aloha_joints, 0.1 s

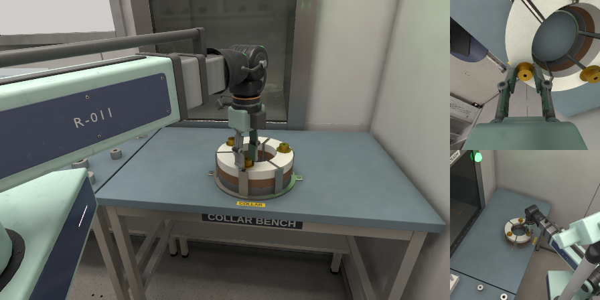R joints -36 92 36 36 0 -92 -83, 480 310 864, 0 0 -100, 87 49 0, 34. Torso joints 585. Base. Camera 311 -239 1174, 18 88 -45, 97 -22 -4
[-0.625, 1.602, 0.036, 0.036, -0.001, -1.605, -1.453, 0.36, 0.585, 0.000, 0.000, 0.000]

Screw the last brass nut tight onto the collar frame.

[-0.626, 1.602, 0.036, 0.036, -0.003, -1.604, -2.176, 0.36, 0.585, 0.000, 0.000, 0.000]
